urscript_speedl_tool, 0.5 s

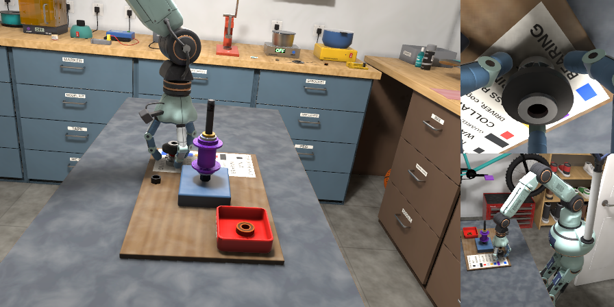R -95 383 838, -1 100 -1, -41 0 91, 53, tips 0 -33 146, 30 17 146, -30 18 146. Base. Camera 1271, 4 40 92, 100 -9 0

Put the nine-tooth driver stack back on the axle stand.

speedl(in_tool([0.000, 0.000, 0.000, 0.00, 0.00, 0.00]), a=5)
rq_move(185)
set_thumb([0.000, 0.013, -0.001])
set_index([-0.013, -0.007, 0.000])
set_middle([0.011, -0.007, 0.000])
set_base([0.000, 0.000, 0.000])
